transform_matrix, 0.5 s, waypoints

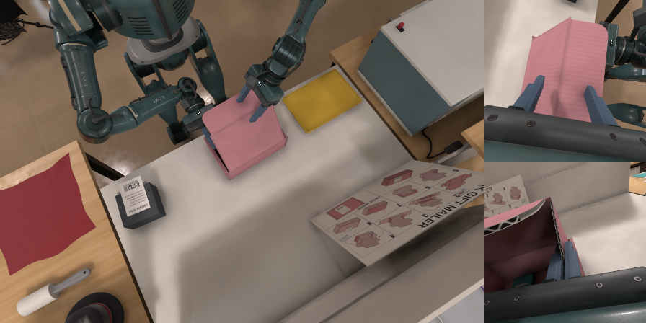R 497 -35 984, 99 -2 -16, -3 -100 -6, 2. L 484 94 1078, 0 -56 -83, -100 -1 1, 64. Base. Camera 845 -88 1826, -29 11 -95, 48 87 -4
right matrix: 0.163 -0.030 0.986 0.497 -0.062 -0.998 -0.020 -0.035 0.985 -0.057 -0.165 0.984; gripper: 0.002
left matrix: 0.013 -1.000 0.001 0.484 -0.831 -0.011 -0.556 0.094 0.556 0.007 -0.831 1.078; gripper: 0.064
base: 0.000 0.000 0.000

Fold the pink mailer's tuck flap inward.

right matrix: 0.181 -0.045 0.982 0.499 -0.061 -0.998 -0.035 -0.037 0.982 -0.053 -0.184 0.984; gripper: 0.000
left matrix: -0.053 -0.994 0.094 0.505 -0.836 -0.007 -0.549 0.095 0.546 -0.108 -0.830 1.035; gripper: 0.046
